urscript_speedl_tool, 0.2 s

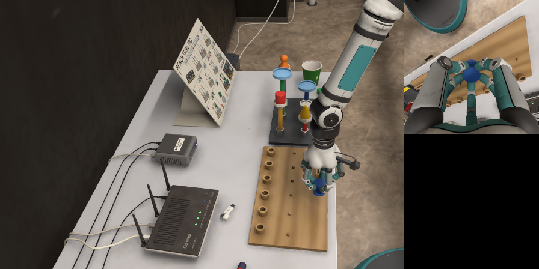R 244 979 1002, -2 100 -1, -99 -2 10, 29, tips 0 -24 145, 22 -7 145, 13 18 145, -13 18 145, -22 -8 145. Base. Camera 1087, -6 61 79, 99 10 0

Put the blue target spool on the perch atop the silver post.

speedl(in_tool([-0.232, -0.021, -0.036, -0.04, 0.01, 0.00]), a=5)
rq_move(231)
set_thumb([0.000, 0.005, -0.005])
set_index([0.000, 0.000, 0.000])
set_middle([0.000, 0.000, 0.000])
set_ring([0.006, -0.006, -0.004])
set_little([0.000, 0.000, 0.000])
set_base([0.000, 0.000, 0.00])
